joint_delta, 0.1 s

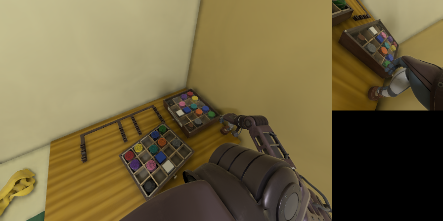R joints -43 32 52 110 55 -58 -24, 226 -520 981, -3 -18 -98, 99 -14 0, 42, tips 13 12 105, 20 66 105, 5 67 105, -8 34 55, -18 33 50. Torso joints 828. Base. Camera 114 -43 1548, 54 -32 -78, -52 -85 0

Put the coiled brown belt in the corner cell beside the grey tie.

R503503498487504506491501t500500500i500500500m500499500r500500500l500500500 B500500500
